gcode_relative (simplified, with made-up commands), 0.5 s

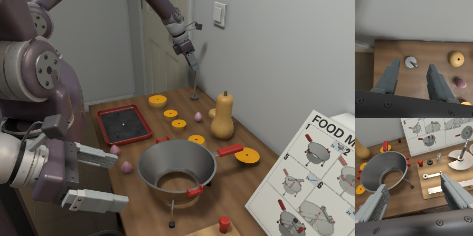R 167 -313 234, 84 -2 -55, -5 -100 -5, 94. L 629 311 166, 42 -6 -90, -14 -99 0, 50. Base. Camera 138 -673 574, 33 78 -52, 92 -39 0

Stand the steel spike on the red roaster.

T2 G91 G1 X-0.1 Y0.3 Z0.3 A0.0 B0.0 C0.0 S0.0
